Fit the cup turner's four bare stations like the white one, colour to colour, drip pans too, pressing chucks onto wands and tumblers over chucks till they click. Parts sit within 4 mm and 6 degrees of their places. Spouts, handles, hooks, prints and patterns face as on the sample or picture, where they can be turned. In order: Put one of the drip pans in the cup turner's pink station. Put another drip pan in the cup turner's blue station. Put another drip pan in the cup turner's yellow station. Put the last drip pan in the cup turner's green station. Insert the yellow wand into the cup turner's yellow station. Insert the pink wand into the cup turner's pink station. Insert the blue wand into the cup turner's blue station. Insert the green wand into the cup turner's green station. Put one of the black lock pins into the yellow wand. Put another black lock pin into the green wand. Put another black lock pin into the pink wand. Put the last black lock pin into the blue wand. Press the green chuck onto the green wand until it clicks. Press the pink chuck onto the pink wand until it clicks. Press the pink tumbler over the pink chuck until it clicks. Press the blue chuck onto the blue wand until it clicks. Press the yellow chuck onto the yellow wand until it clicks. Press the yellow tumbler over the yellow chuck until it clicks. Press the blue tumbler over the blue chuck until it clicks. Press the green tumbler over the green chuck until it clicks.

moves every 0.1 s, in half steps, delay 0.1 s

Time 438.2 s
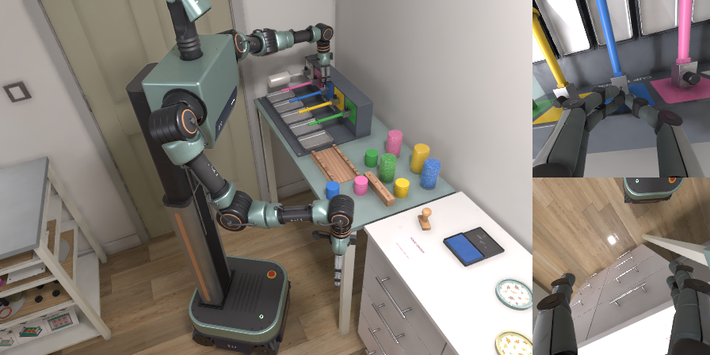C541 R531761437500600500522500597126t500425646i512574647m488574647e454713454 L548739690502600496492504600007t500513646i512489646m488489647e482668647

L496516499504500493500t500484493i500511496m500511496
L496528499505500487500t500483492i500513495m500514495
L494534499505500487500m500514494
L496528499503500488500i500513494
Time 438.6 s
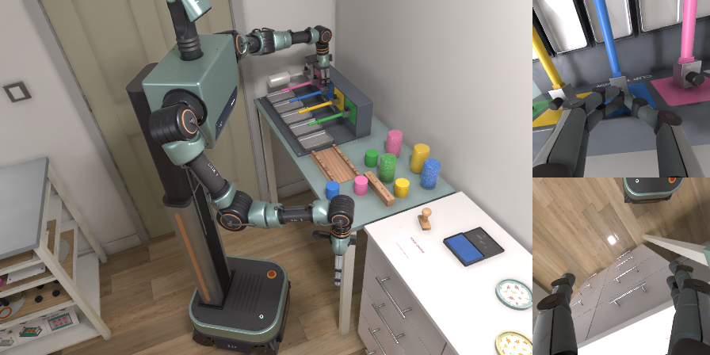C541 R531761437500600500522500597126t500425646i512574647m488574647e454713454 L548742690506600498493502600005t500511645i512489646m488489647e478667649

L498520500502500492500m500514494
hold
hold
L498502498t500487494i500509496m500511495
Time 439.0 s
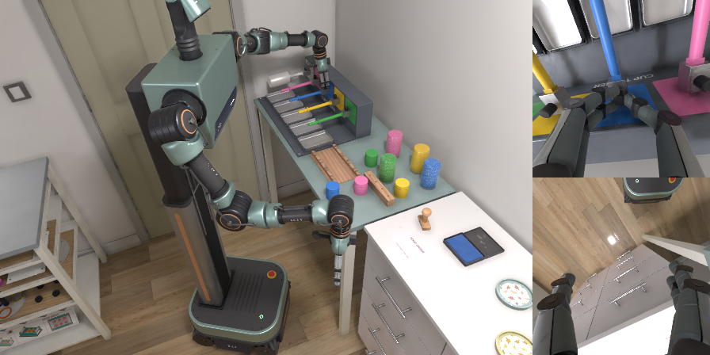C541 R531761437500600500522500597126t500425646i512574647m488574647e454713454 L547746690512599500493501600005t500511645i512489646m488489647e475667650

L498500498t500496498i500503499m500504499
Lt500501500i500499500m500499500
Lt500502500i500498500m500498500
Lt500503500i500497500m500497500
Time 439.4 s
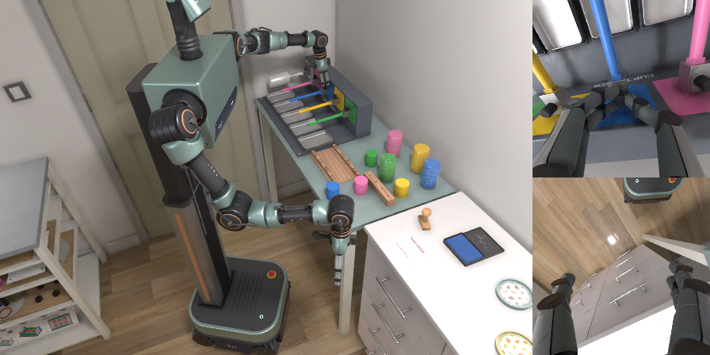C541 R531761437500600500522500597126t500425646i512574647m488574647e454713454 L548746690512599500493501600008t500513645i512488646m488488647e475667650

L496498499t500504500i500496500m500496500
L494484499t500506500i500493501m500493500
L491466494t500504500i500494501m500495500
L489452477499500506500i500497500
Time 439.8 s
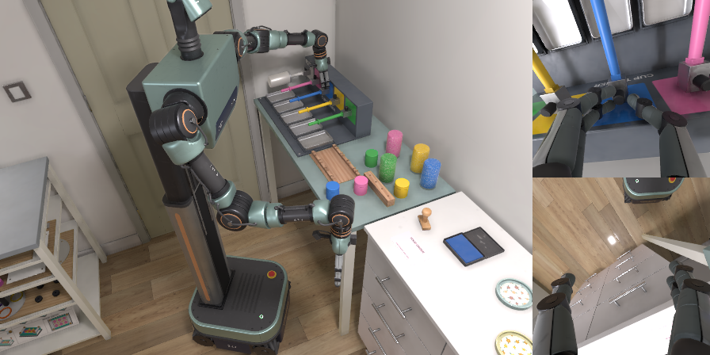C541 R531761437500600500522500597126t500425646i512574647m488574647e454713454 L548744690512599500493501600018t500518645i512483646m488483647e474666651

L490450455495502513500m500500499
L503458429495502515500i500501500
L518472410497500512500
L532484409501500506500
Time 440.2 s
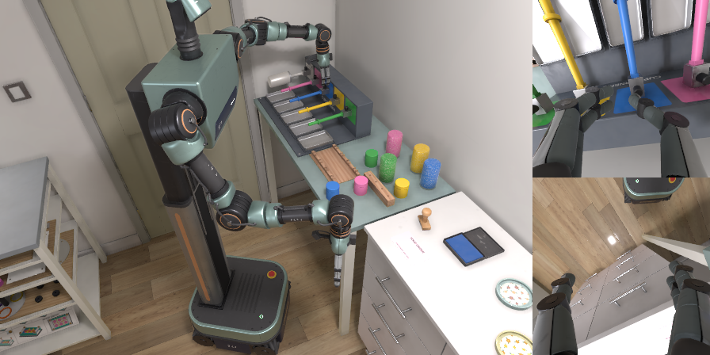C541 R531761437500600500522500597126t500425646i512574647m488574647e454713454 L548736679504600498493503600020t500519645i512482646m488482646e473658654

L542490421503498505500
L538496439
L528500457502498500500
L513502478502500500500
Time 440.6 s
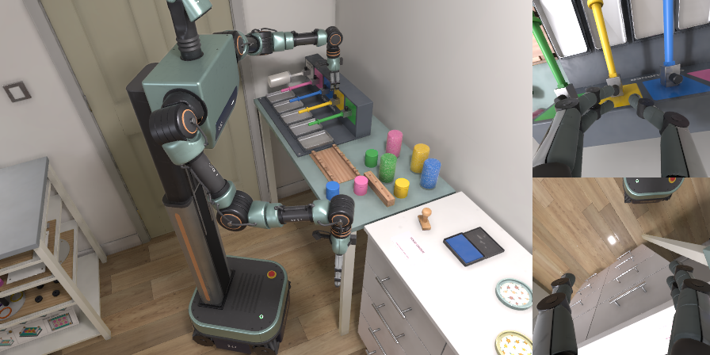C541 R531761437500600500522500597126t500425646i512574647m488574647e454713454 L556735664500600499492501600020t500519645i512482646m488482646e477668649

hold
hold
hold
hold
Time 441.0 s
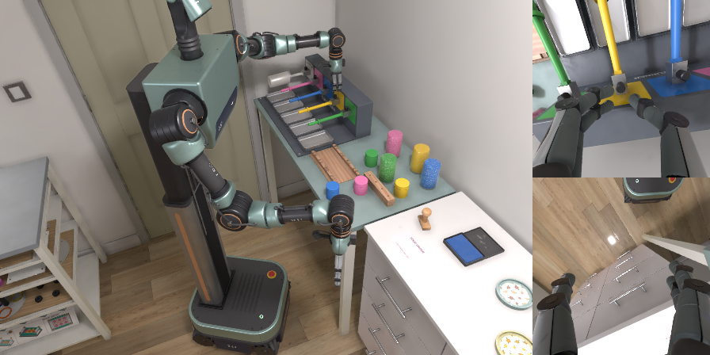C541 R531761437500600500522500597126t500425646i512574647m488574647e454713454 L557735663500600500492500600020t500519645i512482646m488482646e479671647

hold
L496498499
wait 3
L496508499
L496520499
L497528497
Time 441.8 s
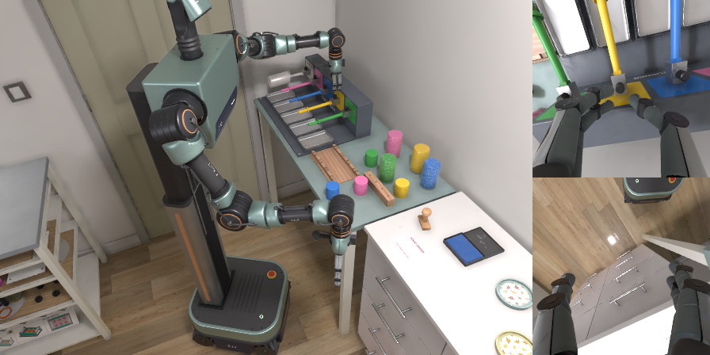C541 R531761437500600500522500597126t500425646i512574647m488574647e454713454 L557735663500600500492500600020t500519645i512482646m488482646e479672647

L497528497
L497528497
L496524499
L496514499
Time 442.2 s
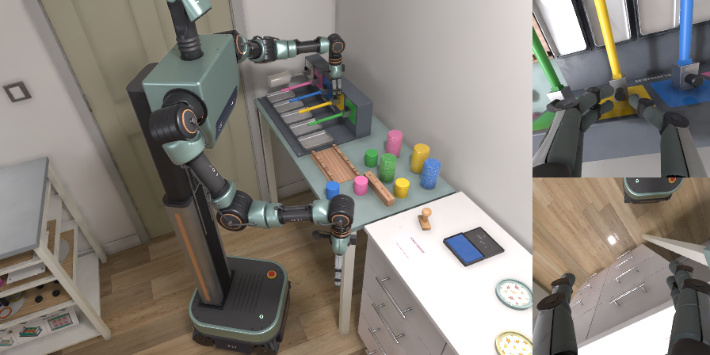C541 R531761437500600500522500597126t500425646i512574647m488574647e454713454 L557742663500600500492500600020t500519645i512482646m488482646e479675645

hold
hold
Lt500496500i500504500m500503500
L496498499t500495500i500505500m500504500
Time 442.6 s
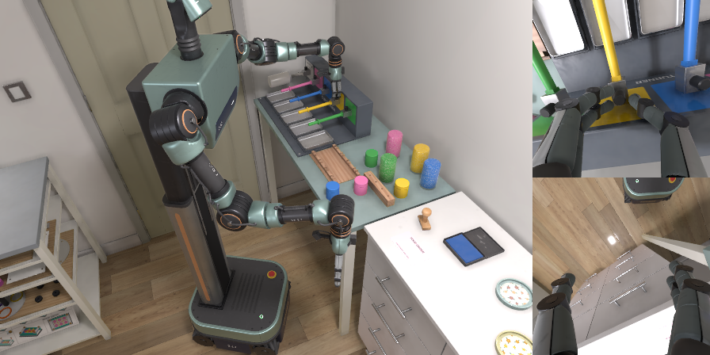C541 R531761437500600500522500597126t500425646i512574647m488574647e454713454 L557745663500600500492500600020t500519645i512482646m488482646e480677644

Li500505500
Lt500495500i500505500m500504500
Lt500495500i500505500m500504500
Lt500495500i500505500m500504500
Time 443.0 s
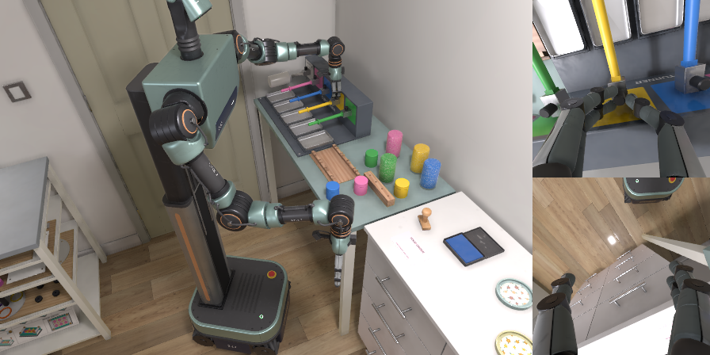C541 R531761437500600500522500597126t500425646i512574647m488574647e454713454 L557745663500600500492500600010t500514646i512488647m488486646e480677644

Lt500497498i500503498m500502499
L498500498502500498500t500491495i500507496m500506497
L496504499504500491500t500485492i500512494m500511495
L495506497506500483500t500484492m500512495
hold
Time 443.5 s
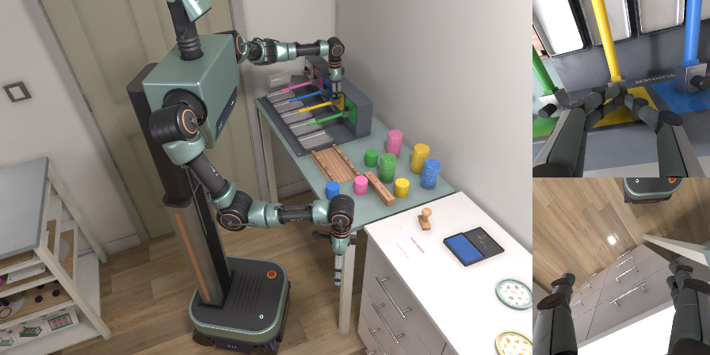C541 R531761437500600500522500597126t500425646i512574647m488574647e454713454 L557745663503600501492499600006t500512645i512490646m488488646e478676645

L497504497501500494500
hold
Lt500486494
L498502500t500489496i500508497m500509497
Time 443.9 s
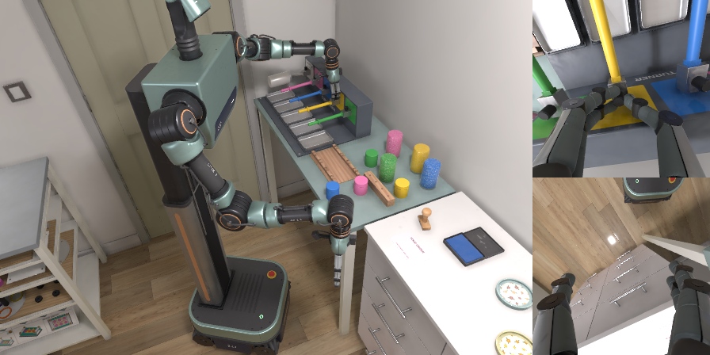C541 R531761437500600500522500597126t500425646i512574647m488574647e454713454 L557746663508600503492498600005t500511644i512490645m488488646e474674647

L498500500t500496499i500503499m500503499
Lt500501500i500499500m500499500
L498498500t500502500i500498500m500498500
Lt500503500i500497500m500497500
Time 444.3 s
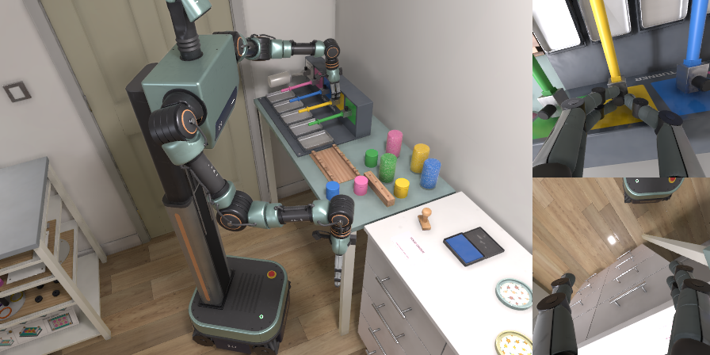C541 R531761437500600500522500597126t500425646i512574647m488574647e454713454 L557746663508600503492498600007t500512645i512489646m488487646e474673648

Lt500504500i500496500m500496500
L497496497t500513500i500485500m500486500
L493480496t500521500i500473500m500477500
L490462492t500526500i500471500m500475500
